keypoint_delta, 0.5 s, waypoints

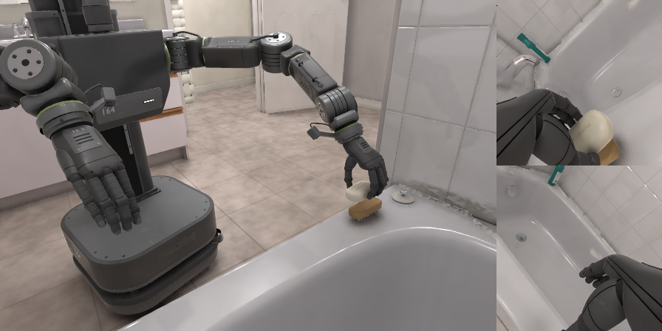R -200 228 361, 0 100 0, 73 0 -69, 81, tips 13 -10 103, 18 89 104, 3 90 105, -11 90 102, -24 88 86. L 235 366 601, -1 100 0, -61 0 79, 41, tips 13 -13 104, 18 -67 105, 3 -66 105, -10 -65 102, -23 -63 92. Camera 453, -2 44 90, 100 6 0

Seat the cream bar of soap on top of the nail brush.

R500500500499500499499500499 L523509515512500492486500510t500488498i500507499m500504499r500502500l500500500
